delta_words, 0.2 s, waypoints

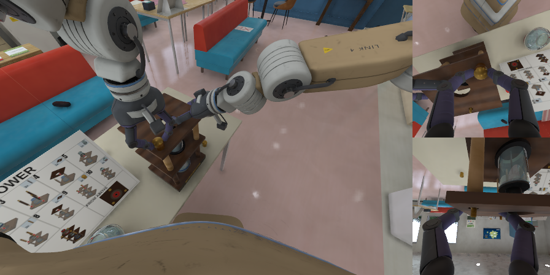R -76 328 342, -66 62 44, -55 0 -83, 62, tips 0 -40 146, 0 38 146. L -122 295 201, 0 100 0, -76 0 -65, 21, tips 0 18 145, 0 -20 146. Base. Head 4 54. Camera 635, 0 81 58, 100 0 0

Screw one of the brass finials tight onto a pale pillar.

R right 0 close 15t500525495i500463489 L down 3 near 1 cw 1 close 15t500480490i500531484 B500500500 E500500
